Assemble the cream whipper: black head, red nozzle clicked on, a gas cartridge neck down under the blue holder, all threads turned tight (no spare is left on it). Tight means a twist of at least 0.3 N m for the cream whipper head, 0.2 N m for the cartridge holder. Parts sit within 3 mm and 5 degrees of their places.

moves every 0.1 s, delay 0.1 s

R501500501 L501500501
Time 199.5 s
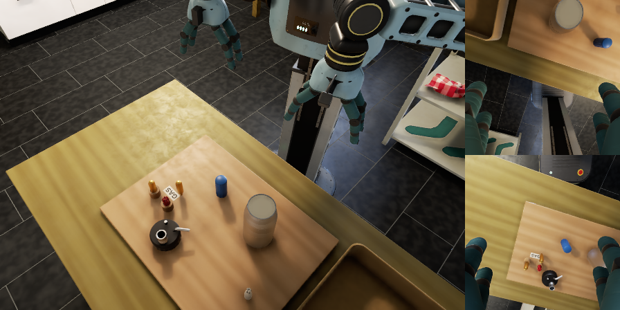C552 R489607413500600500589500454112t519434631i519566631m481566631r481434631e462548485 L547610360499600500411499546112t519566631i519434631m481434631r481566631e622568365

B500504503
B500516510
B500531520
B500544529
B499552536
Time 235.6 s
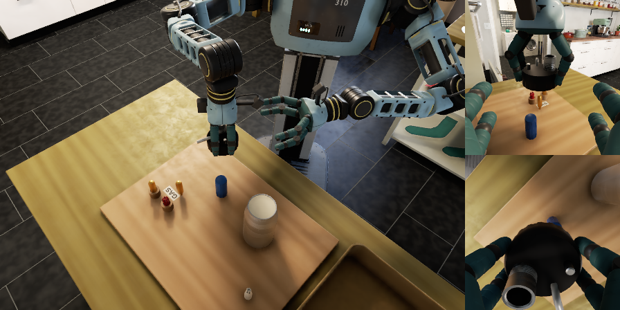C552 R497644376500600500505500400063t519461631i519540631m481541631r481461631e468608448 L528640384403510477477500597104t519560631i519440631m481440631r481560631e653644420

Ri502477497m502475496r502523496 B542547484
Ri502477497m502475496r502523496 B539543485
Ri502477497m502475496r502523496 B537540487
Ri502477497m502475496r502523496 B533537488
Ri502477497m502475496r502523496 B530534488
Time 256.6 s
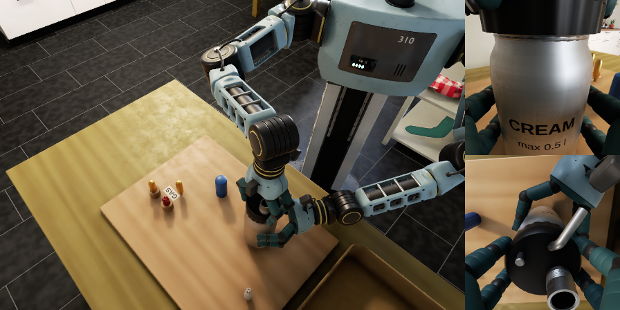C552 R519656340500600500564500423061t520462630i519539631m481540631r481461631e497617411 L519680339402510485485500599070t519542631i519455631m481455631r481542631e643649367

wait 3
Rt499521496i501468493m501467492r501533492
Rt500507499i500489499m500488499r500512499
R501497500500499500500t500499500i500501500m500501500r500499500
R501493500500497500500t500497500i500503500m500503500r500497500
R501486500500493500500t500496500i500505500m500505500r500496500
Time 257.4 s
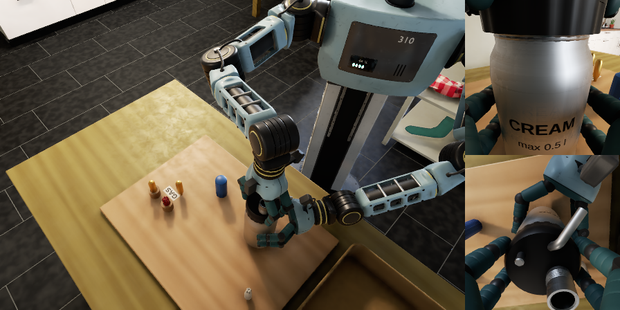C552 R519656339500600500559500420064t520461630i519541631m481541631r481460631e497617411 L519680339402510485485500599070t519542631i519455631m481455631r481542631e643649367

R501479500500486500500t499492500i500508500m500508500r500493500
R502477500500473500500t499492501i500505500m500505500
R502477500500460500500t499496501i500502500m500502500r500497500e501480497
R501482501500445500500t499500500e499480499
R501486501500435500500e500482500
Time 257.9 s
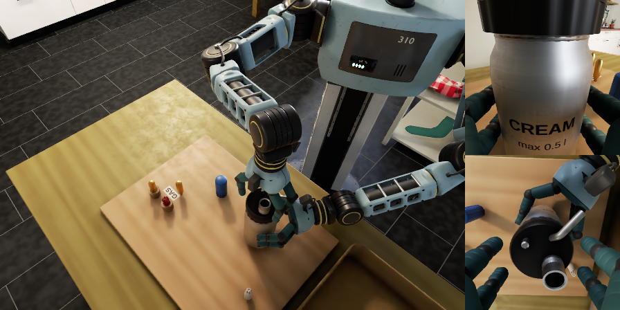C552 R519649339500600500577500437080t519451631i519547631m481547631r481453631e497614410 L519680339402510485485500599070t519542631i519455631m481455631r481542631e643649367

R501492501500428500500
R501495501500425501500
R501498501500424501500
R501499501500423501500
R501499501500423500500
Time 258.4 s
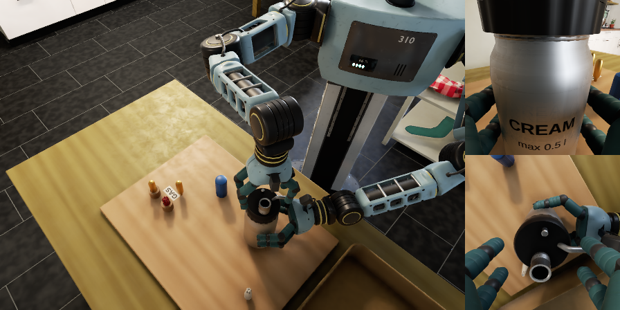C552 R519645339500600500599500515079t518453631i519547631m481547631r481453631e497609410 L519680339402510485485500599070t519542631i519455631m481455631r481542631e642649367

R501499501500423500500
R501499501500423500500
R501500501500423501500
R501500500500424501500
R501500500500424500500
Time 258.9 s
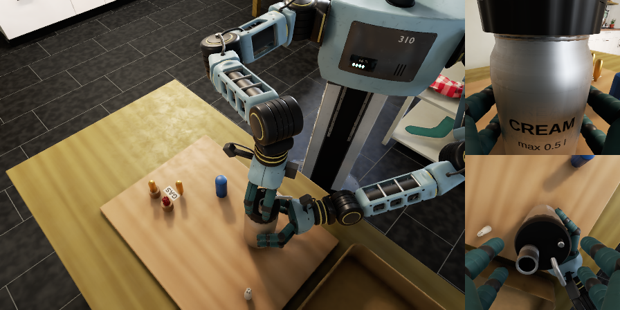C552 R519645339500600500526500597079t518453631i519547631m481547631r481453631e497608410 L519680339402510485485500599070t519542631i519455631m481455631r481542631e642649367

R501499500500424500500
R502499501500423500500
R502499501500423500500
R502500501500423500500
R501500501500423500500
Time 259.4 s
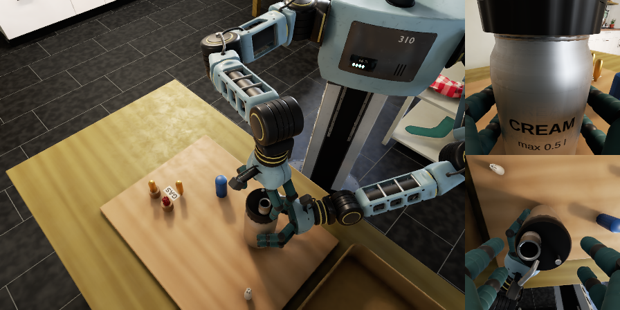C552 R519645339500600500430500571079t518453631i519547631m481547631r481453631e497608410 L519680339402510485485500599070t519542631i519455631m481455631r481542631e642649367

R501500501500423500500
R501499501500423500500
R501499501500423500500
R501499501500424500500
R501500501500424500500
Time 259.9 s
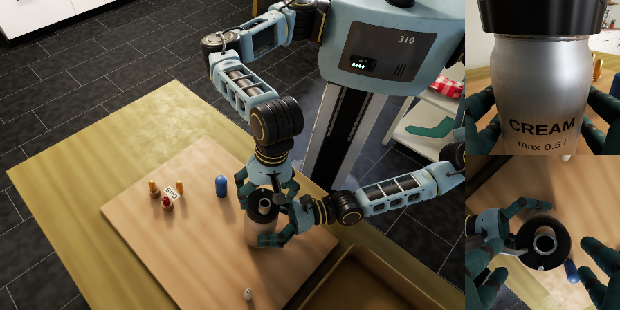C552 R519645339500600500403500475079t518453631i519547631m481547631r481453631e497607410 L519680339402510485485500599070t519542631i519455631m481455631r481542631e642649367

R501501500500424500500
R501503500500424500500
R501508500500430500500
R501513501500438500500
R501519501500452500500
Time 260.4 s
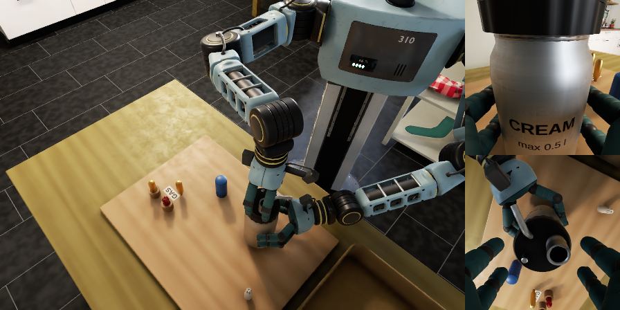C552 R519646339500600500462500407079t518453631i519547631m481547631r481453631e496608410 L519680339402510485485500599070t519542631i519455631m481455631r481542631e642649367

R501522501500466500500
R501521501500480500500
R501517501
R501511501500496500500
hold
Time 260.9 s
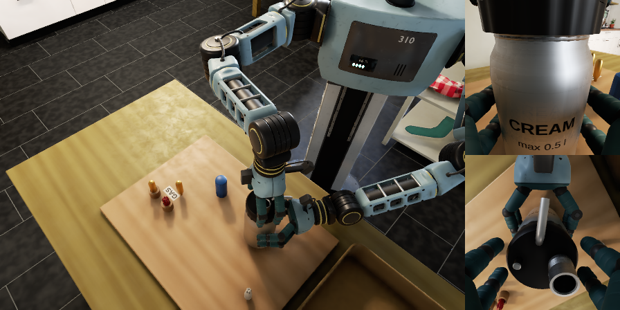C552 R519654339500600500518500402079t518453631i519547631m481547631r481453631e496611411 L519680339402510485485500599070t519542631i519455631m481455631r481542631e642649367

hold
hold
hold
Rt500506500i500496500m500496500r500505500
hold
Rt500506500i500496500m500496500
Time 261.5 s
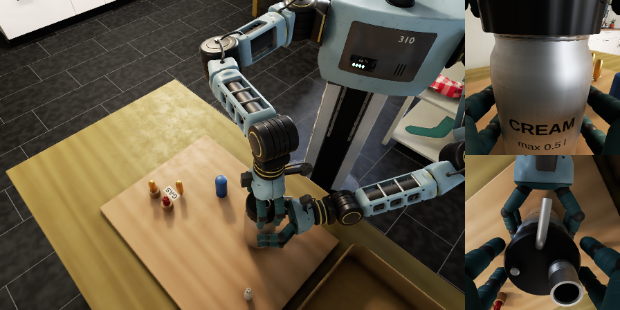C552 R519656339500600500519500402074t518456631i519546631m481546631r481455631e496611411 L519680339402510485485500599070t519542631i519455631m481455631r481542631e642649367

Rt500505500i500496500m500496500r500505500
Rt500501500i500496500m500496500r500505500
R501499500500501500500i500496500m500496500
R501499500500507500500t500501500i500500499m500500499r500501500
R501499500500515500500t500512500i500485499m500485499r500516499
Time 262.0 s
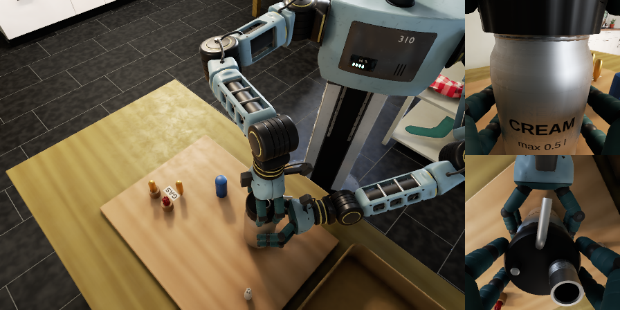C552 R519656339500600500518500402068t518458631i519542631m481542631r481458631e496611411 L519680339402510485485500599070t519542631i519455631m481455631r481542631e642649367

R501499501499529501500t500523497i500469494m500469494r500532494
R502499501499544501500t500531493i500458488m500457488r500544487
R502499500499558500500
R502499500500569500500t500528493i500458487
R501499500500575500500m500458487
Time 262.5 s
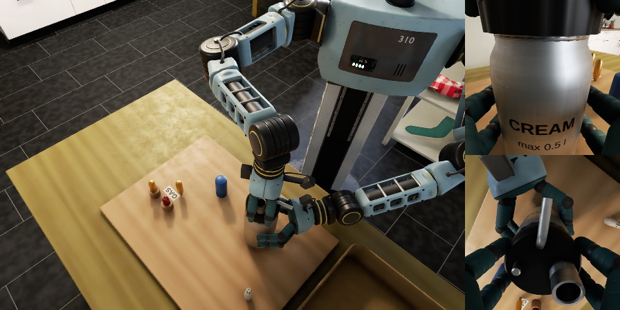C552 R519656340500600500469500405063t519461631i519540631m481540631r481461631e495612412 L519680339402510485485500599070t519542631i519455631m481455631r481542631e642649367

R501499500500578500500
R501499500499579500500
R501499500499580500500
R501499500499580500500
R501499500499580500500
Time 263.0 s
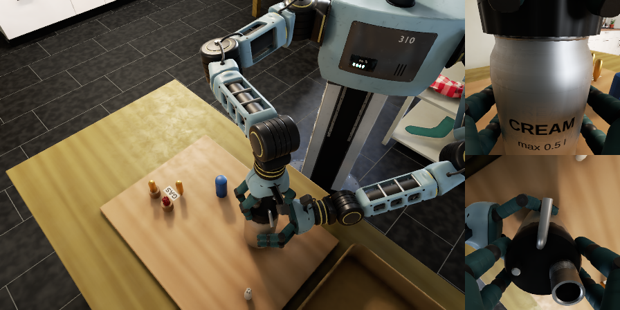C552 R519656339500600500402500481063t519461630i519540631m481540631r481461631e496613411 L519680339402510485485500599070t519542631i519455631m481455631r481542631e642649367

R500499501499580500500
R500499501499580500500
R500499501499580500500
R500499501500580500500
R500499501500579500500e501498499
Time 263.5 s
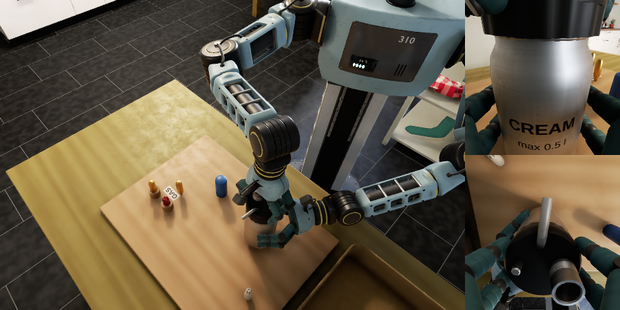C552 R519656339500600500438500578063t519461630i519540631m481540631r481461631e496614411 L519680339402510485485500599070t519542631i519455631m481455631r481542631e643649367

R500499501500579500500
R501499502499580500500
R501499502499580500500
R501499502499580500500
R501499502500579500500
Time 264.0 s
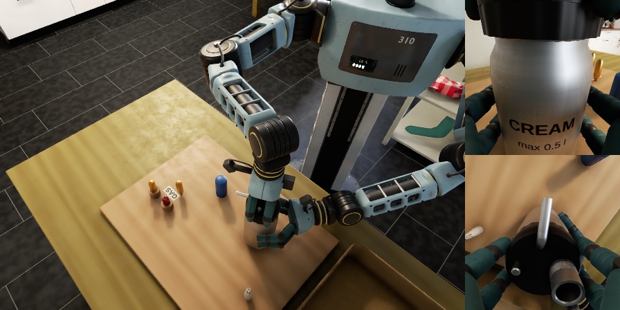C552 R519656339500600500540500592063t519461630i519540631m481540631r481461631e496614411 L519680339402510485485500599070t519542631i519455631m481455631r481542631e643649367

R501499501500579500500
R502499501500580500500
R502499501500580500500
R502499501500580500500
R502499501500580500500
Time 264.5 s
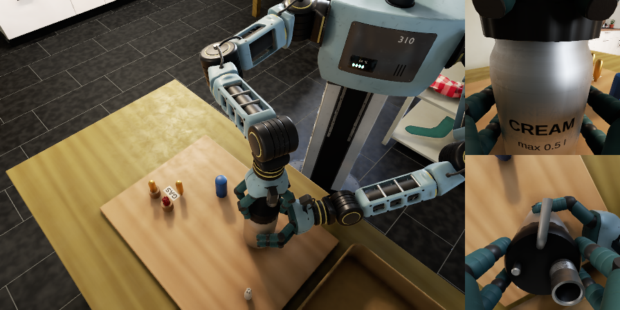C552 R519656339500600500600500508063t519461630i519540631m481540631r481461631e496615411 L519680339402510485485500599070t519542631i519455631m481455631r481542631e642649367

R502499501500577500500
R502499501500567500500
R502499500500552500500
R502499500500533500500
hold
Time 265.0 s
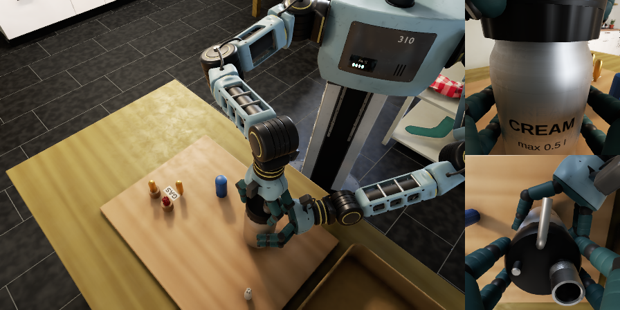C552 R519656339500600500567500425063t519461630i519540631m481540631r481461631e496616411 L519680339402510485485500599070t519542631i519455631m481455631r481542631e643649367

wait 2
Lt500473496m501544489r501458488
hold
Rt499521496i501467492m501467492r501532492
Rt500507499i500489499m500489499r500511499
Rt500499500i500501500m500501500r500499500
R501496501500499500500t500497500i500503500m500503500r500497500
R501492501500498500500t500496500i500505500m500505500r500496500
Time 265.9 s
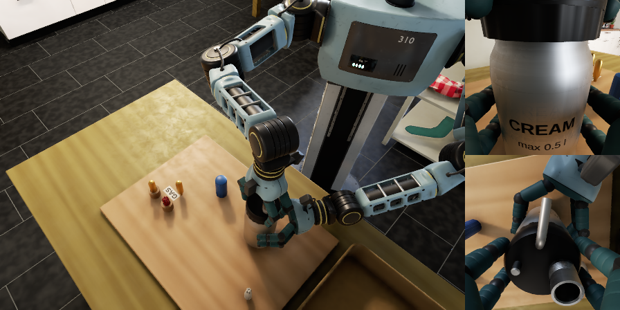C552 R519656339500600500559500419067t519459630i519541631m481541631r481459631e496617411 L519680339402510485485500599070t519542631i519455631m481455631r481542631e643649367

R501486501500493500500t500493500i500508500m500508500r500494500
R501481500500487500500i500505500m500505500
R501478500500473500500t500497501i500502500m500502500r500497500
R502477501500460500500t500500501
R502481501500445500500e500484498
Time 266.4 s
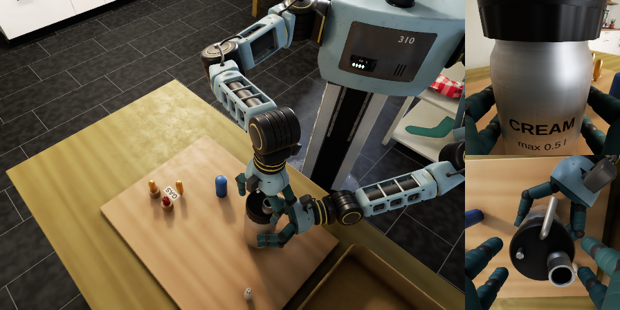C552 R519650339500600500573500431080t519452631i519548631m481547631r481453631e497614410 L519680339402510485485500599070t519542631i519455631m481455631r481542631e643649367

R502486501500435501500e501484498
R501492501500429501500e500488501
R501496501500426501500
R501498501500425500500
R501499501500425500500
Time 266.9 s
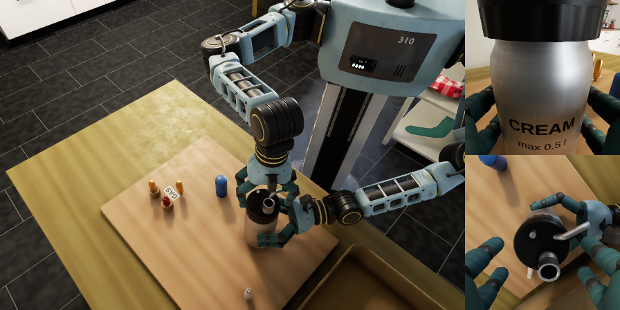C552 R519646339500600500600500504079t519452631i519548631m481547631r481453631e496609410 L519680339402510485485500599070t519542631i519455631m481455631r481542631e643649367

R500499500500425500500
R501499500500425501500
R501499500500424501500
R501499501500424501500
R501500501500424501500
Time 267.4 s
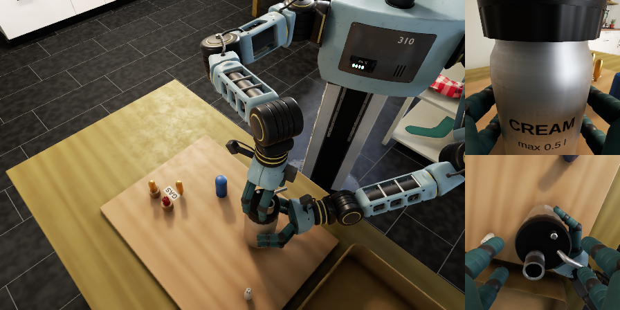C552 R519646339500600500539500592079t519452631i519548631m481547631r481453631e496609410 L519680339402510485485500599070t519542631i519455631m481455631r481542631e643649367

R501500501500425500500
R501500501500425500500
R501499501500425500500
R501499501500425501500
R501499501500424501500
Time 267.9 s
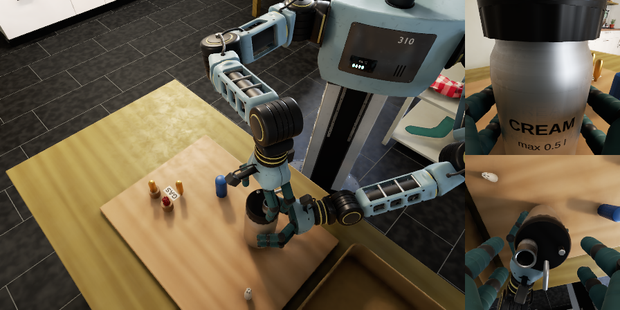C552 R519646339500600500450500587079t519452631i519548631m481547631r481453631e496608410 L519680339402510485485500599070t519542631i519455631m481455631r481542631e643649367

R501500501500424501500
R501500500500424500500
R501500500500425500500
R501499500500425500500
R501499501500425500500
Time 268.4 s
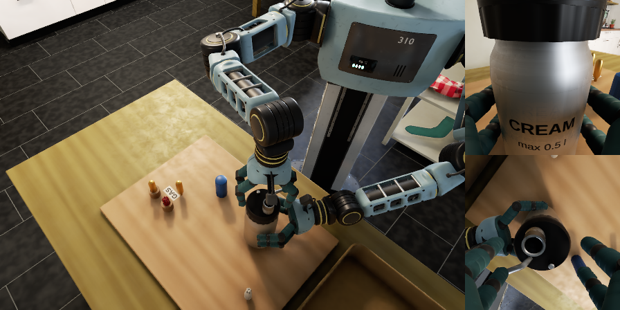C552 R519646339500600500400500492079t519452631i519548631m481547631r481453631e496608411 L519680339402510485485500599070t519542631i519455631m481455631r481542631e643649367

R501499501500425500500
R501501501500424500500
R501503501500425501500
R501508500500431501500
R501514500500439501500
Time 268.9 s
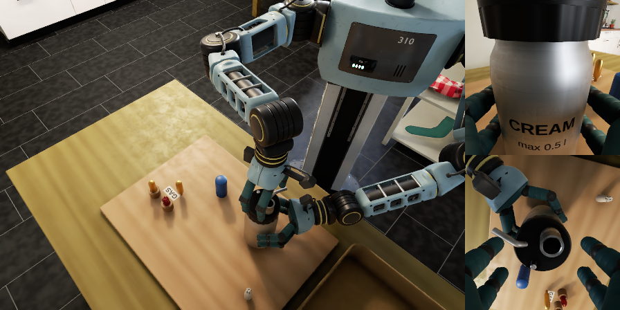C552 R519647339500600500455500411079t519452631i519548631m481547631r481453631e496608411 L519680339402510485485500599070t519542631i519455631m481455631r481542631e643649367

R501519501501453500500
R501522501501466500500
R501520501500480500500
R501517501
R501511501500496500500
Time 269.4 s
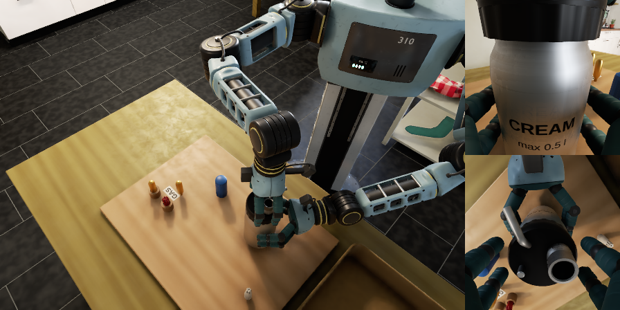C552 R519653339500600500507500400079t519452631i519548631m481547631r481453631e496611411 L519680339402510485485500599070t519542631i519455631m481455631r481542631e643649367

hold
hold
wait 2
Rt500504500i500495500m500495500r500504500
hold
Rt500504500i500495500m500495500r500504500
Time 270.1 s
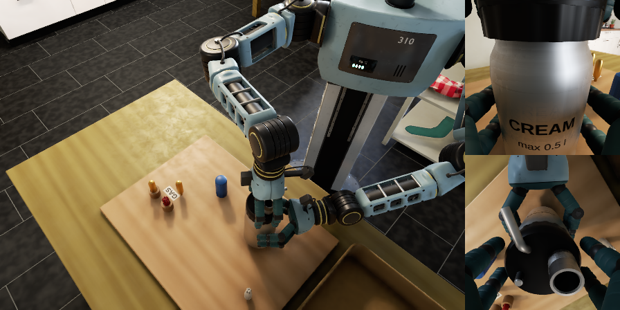C552 R519656339500600500510500401077t519453631i519547631m481546631r481453631e496612411 L519680339402510485485500599070t519542631i519455631m481455631r481542631e643649367

Rt500504500i500495500m500495500r500504500
Rt500504500i500495500m500495500r500504500
R501499500500501500500t500504500i500500499m500499500r500504500
R501499501500506500500t499500500i500499500m500498500r500501500
R501499501500515500500t500510499i500482498m500482498r500517498
R501500501499529500500t500522496i500466493m500466493r500533493
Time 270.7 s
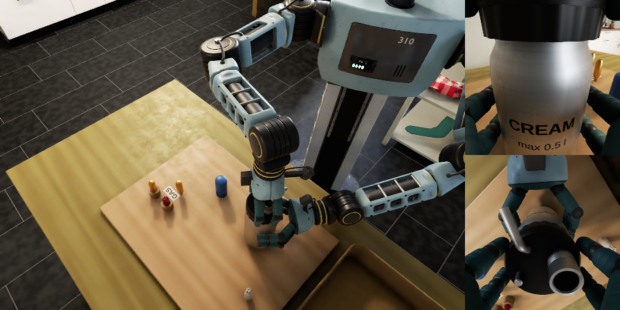C552 R519656339500600500507500400067t519459631i519542631m481541631r481458631e496612411 L519680339402510485485500599070t519542631i519455631m481455631r481542631e643649367

R501500500499544500500t500529493i500457487m500457486r500543487
R502499501500557500500m500458487 Li501545488m501544489r501458488
R502499500500566500500 Li501545488m501544489r501458488
R501499500500570500500i500458487 Li501545488m501544489r501458488
R501499500500572500500 Li501545488m501544489r501458488
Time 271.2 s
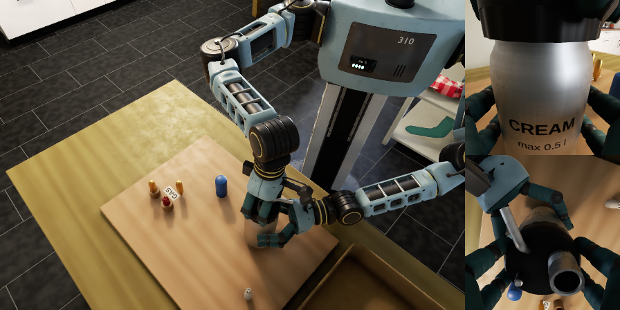C552 R519656339500600500444500417062t519461631i519539631m481539631r481461631e496612411 L519680339402510485485500599070t519542631i519455631m481455631r481542631e643649367

R501500500499573500500 Li501545488m501544489r501458488
R501500500499574500500 Li501545488m501544489r501458488
R501499501499574500500 Li501545488m501544489r501458488
R501499500499574500500e501500499 Li501545488m501544489r501458488
R501499500500574500500 Li501545488m501544489r501458488
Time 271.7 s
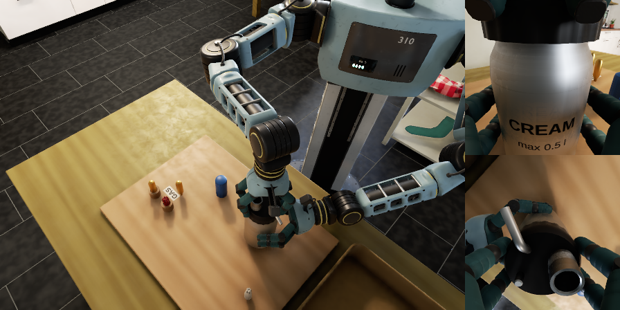C552 R519657339500600500400500501062t519461631i519539631m481539631r481461631e496613411 L519680339402510485485500599070t519542631i519455631m481455631r481542631e643649367

R501499500500573500500 Li501545488m501544489r501458488
R501499501499568500500 Li501545488m501544489r501458488
R501499501499562500500 Li501545488m501544489r501458488
R501499501499553500500 Li501545488m501544489r501458488
R501499501500545500500 Li501545489m501544489r501458488
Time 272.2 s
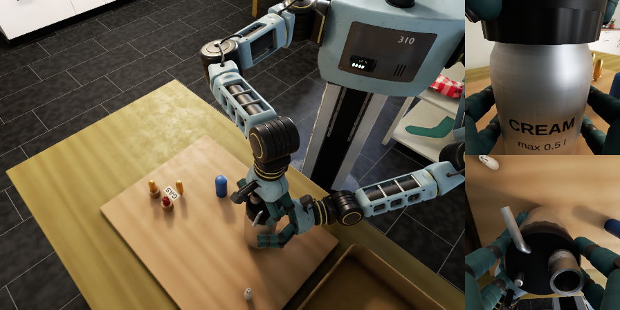C552 R519657339500600500442500581062t519461631i519540631m481539631r481461631e496614411 L519680339402510485485500599070t519542631i519455631m481455631r481542631e643649367

R501499501500535500500 Li501545489m501544490r501458488
R501499502499527500500 Li501545489m501544490r501458488
R501499502499522500500 Li501545489m501544490r501458488
R501499502499520500500 Li501545489m501544490r501458488
R501499501500519500500 Li501545489m501544490r501458488
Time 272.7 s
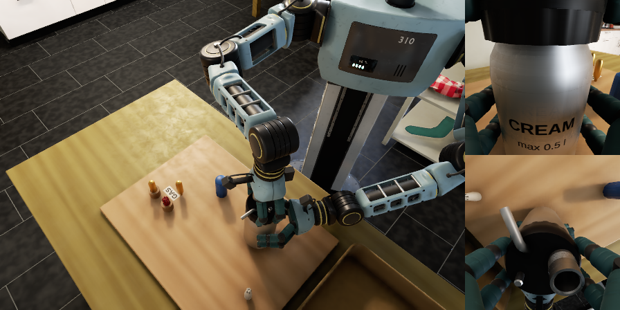C552 R519657339500600500482500598062t519461631i519540631m481539631r481461631e496614411 L519680339402510486485500599070t519542631i519455631m481455631r481542631e643649367

R501499501500519500500 Li501545489m501544490r501458488
R501499501500519500500 Li501544489m501544490r501458488
R501499501499519500500 L501499501i501544489m501544490r501458488
R501499501499520500500 Li501544489m501544490r501458488
R501499501499519501500 Li501544489m501544490r501458488
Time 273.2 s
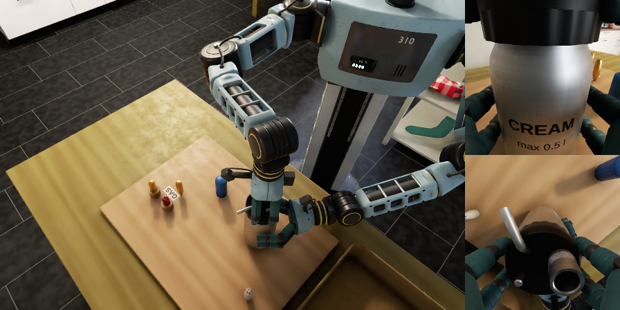C552 R519657339500600500507500600062t519461631i519540631m481539631r481461631e496614411 L519680339401510486486500599070t519542631i519455631m481455631r481542631e642648367

R502499501500516501500 Li501544489m501544490r501458488
R502499501500513501500 Li501544489m501544490r501458488
R501499501500510500500 Li501545489m501544490r501458488
R501499501499508500500 Li501544489m501544490r501458488
R501499501500500500500 L502499501500500500500i501544489m501544490r501459488
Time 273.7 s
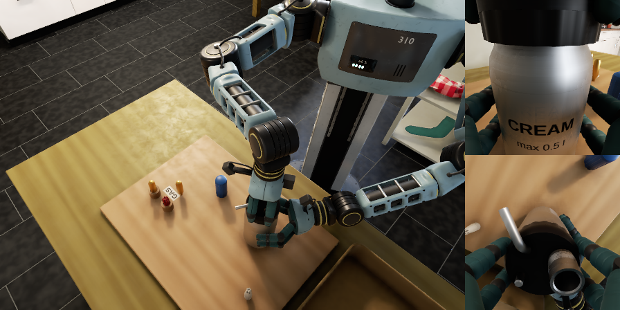C552 R519657339500600501524499597062t519461631i519540631m481539631r481461631e496615411 L519680339401510487487500599070t519541631i519455631m481455631r481542631e642648367

Li501544489m501544490r501459488
L501499500i501544489m501544489r501459488
R501499500 Li501545488m501544489r501458488
Li501545488m501544489r501458488
Rt499521497i500465492m500465491r500533492 Li501545488m501544489r501458488
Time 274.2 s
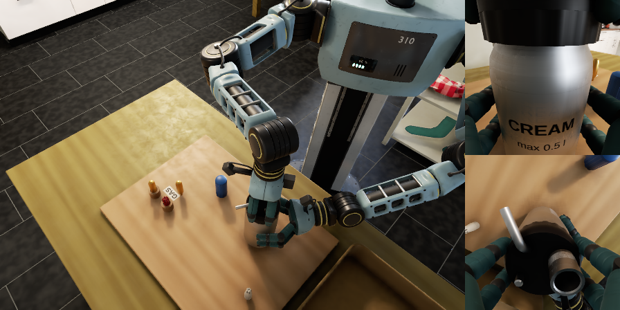C552 R519657340500600501522499598062t519461631i519540631m481539631r481461631e496615411 L519680339401510488488500599070t519542631i519455631m481455631r481542631e642647366

Rt500508500i500486499m500486499r500513499 Li501544489m501544489r501458488
Rt500499500i500501500m500501500r500499500 Li501544489m501544489r501458488
Rt500497500i500503500m500503500r500497500 Li501545488m501544489r501458488
Rt500496500i500504500m500504500r500495500 Li501545488m501544489r501458488
R502493501t500492500i500507500m500506500r500492500 Li501545488m501544489r501458488
R502485501t500494500i500506500m500506500r500494500 Li501545488m502544489r501458488
R502470501t500497500i500503500m500503500r500497500 Li501545488m502544489r501458488
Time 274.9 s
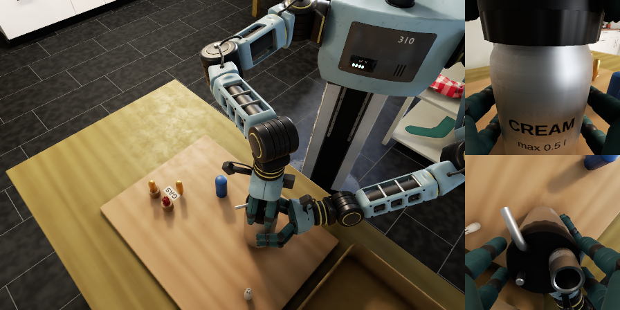C552 R519656339500600501523499597076t519454631i519546631m481546631r481454631e496614411 L519680339401510487487500599070t519542631i519455631m481455631r481542631e642647366

R499456501i500499500 Li501545488m502544489r501458488
R484453506500505500500i500499500e498473502 Li501545488m502544489r501458488
R465460511500511501500t499500500e490472513 Li502545488m502544489r501458488
R447480516500518500500e482478523 Li502545488m502544489r501458488
R438501518500522500500 Li502545488m502544489r501458488
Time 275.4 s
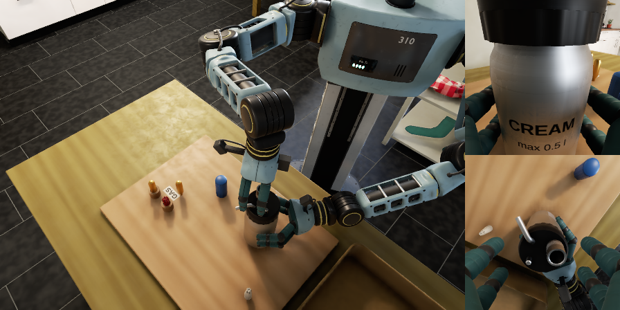C552 R513641341500600500529500596079t519453631i519548631m481548631r481453631e495607412 L519680339401510487487500599070t519542631i519455631m481455631r481542631e642648367

R435519519500526500500 Li502545488m502544489r501458488
R436531518500529501500 Li502545488m502544489r501458488
R438537518500530501500 Li502545488m502544489r502458488
R439540518500531501500 Li502545488m502544489r502458488
R440542517499530501500 Li502545488m502544489r502458488
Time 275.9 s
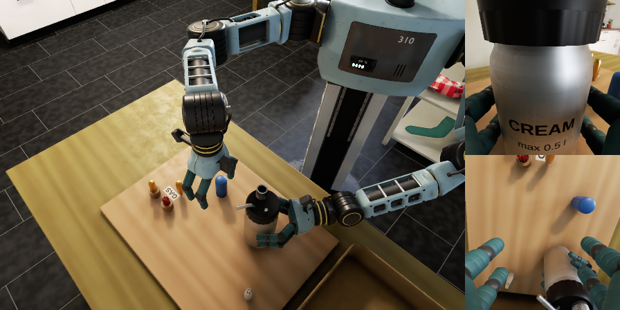C552 R488650348500600500562500579079t518453631i519548631m481548631r481453631e487607422 L519680339401510487487500599070t519542631i519455631m481455631r481542631e642647367

R441543517499529501500 Li502545488m502544489r502458488
R445542516499525501500 Li502545488m502544489r502458488
R449539515499521501500 Li502545488m502544489r502458488
R459531513500515501500 Li502545488m502544489r502458488
R471522510500510501500 Li502545488m502544489r502458488
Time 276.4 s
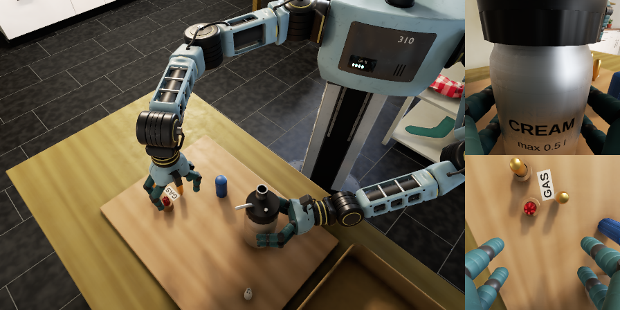C552 R467665353500600500584500554079t518453631i519548631m481548631r481453631e484613428 L519680339401510487487500599070t519542631i519455631m481455631r481542631e642647366

R484512506 Li502545488m502544489r502458488
Li502545488m502544489r502458488
Li502545488m502544489r502458488
Li502545488m502544489r502458488
Li502545488m502544489r502458488
R501499501 Li502545488m502544489r502458488
Rt500505500i500495500m500495500r500504500 Li502545488m502544489r502458488
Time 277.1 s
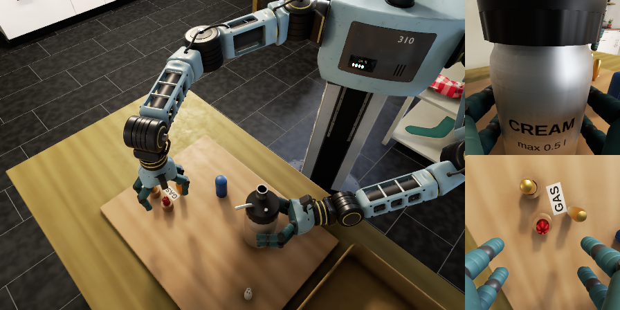C552 R459671355500600500589500546079t518453631i519548631m481548631r481453631e484615428 L519680339401510487487500599070t519542631i519455631m481455631r481542631e642647366

R501500501500501500500t500513500i500488500m500488500r500512500 Li502545488m502544489r502458488
R501502500500502500500t500513500i500488500m500488500 Li502545488m502544489r502458488
R500505500500505500500t500512500i500488500m500488500r500512500 Li502545488m502544489r502458488
R499508500500508500500t500512500i500488500m500488500r500512500 Li502545488m502544489r502458488
R499512500500514500500t500512500i500488500m500488500r500512500 Li502545488m502544489r502458488
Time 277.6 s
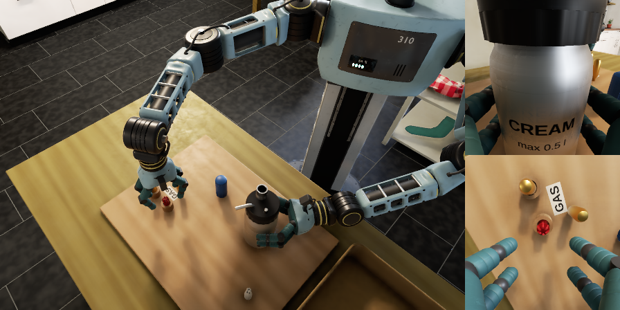C552 R458672355500600500590500544050t518468631i519534631m481534631r481466631e485615428 L519680339401510487487500599070t519542631i519455631m481455631r481542631e642647366

R499515500499518500500t500505500i500490500m500490500r500510500 Li502545488m502544489r502458488
R499518501499520500500t500504500i500495500m500494500r500506500 Li502545488m502544489r502458488
R499520501500518500500t500503499i500496499m500496499r500504499 Li502545488m502544489r502458488
R500520501500513500500t500511497i500486496m500486496r500514496 Li502545488m502544489r502458488
R501519501t500503500i500495499m500494499r500506499 Li502545488m502544489r502458488
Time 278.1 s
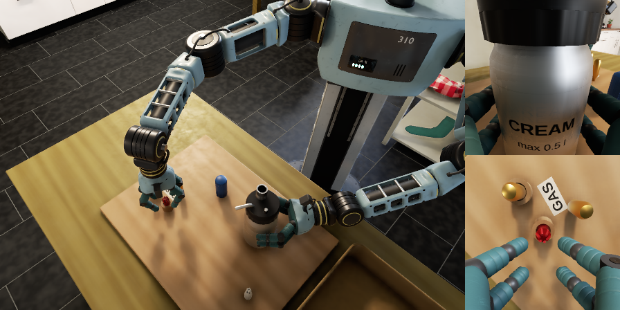C552 R457679355500600500598500522028t518479630i519523631m481522631r481478631e485617427 L519680339401510487487500599070t519542631i519455631m481455631r481542631e642647366

R501517501t500497501i500502501m500502501r500498501 Li502545488m502544489r502458488
R502514501 Li502545488m502544489r502458488
R502511501 Li502545488m502544489r502458488
R501507501 Li502545488m502544489r502458488
R501504501 Li502545488m502544489r502458488
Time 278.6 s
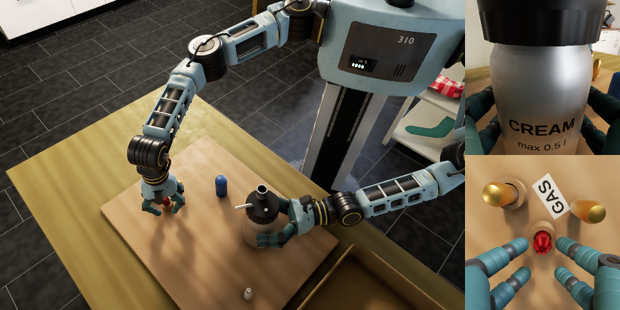C552 R457685355500600500598500518027t518478631i519521631m481521631r481479631e486620426 L519680339401510487487500599070t519542631i519455631m481455631r481542631e642647366

R501501501 Li502545488m502544489r502458488
Li502545488m502544489r502458488
Li502545488m502544489r502458488
Li502545488m502544489r502458488
Li502545488m502544489r502458488
Rt500504500i500495500m500495500r500505500 Li502545488m502544489r502458488
R502499501 Li502545488m502544489r502458488
Rt500504500i500495500m500495500r500505500 Li502545488m502544489r502458488
Rt500504500i500495500m500495500r500505500 Li502545488m502544489r502458488
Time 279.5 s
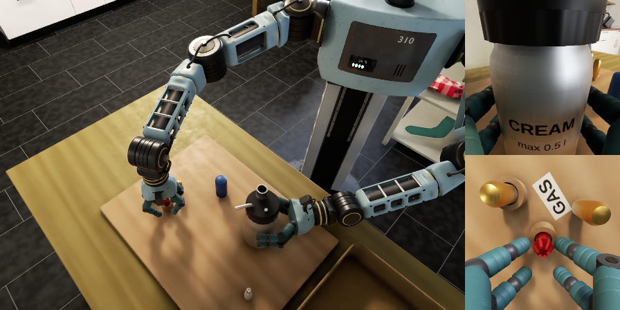C552 R457687355500600500598500518022t518481631i519519631m481519631r481481631e486621426 L519680339401510487487500599070t519542631i519455631m481455631r481542631e642647366

R502499501t500504500i500495500m500495500r500505500 Li502545488m502544489r502458488
Rt500504500i500495500m500495500r500505500 Li502545488m502544489r502458488
Rt500499500i500500499m500495500r500505500 Li502545488m502544489r502458488
Rm500495500r500505500 Li502545488m502544489r502458488
Rm500495500r500505500 Li502545488m502544489r502458488
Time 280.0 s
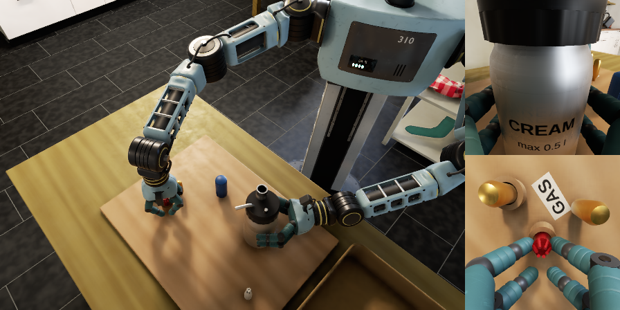C552 R458687355500600500598500518015t518484631i519515632m481512631r481488631e486621426 L519680339401510487487500599070t519542631i519455631m481455631r481542631e642647366

Rm500495500r500506500 Li502545488m502544489r502458488
Rt500504499i500495499m500494498r500506498 Li502545488m502544489r502458488
Rt500515494i500478491m500479488r500521488 Li502545488m502544489r502458488
Rt500525487i500465479m500467475r500533475 Li502545488m502544489r502458488
Rt500527485i500462474m500464470r500536470 Li502545488m502544489r502458488
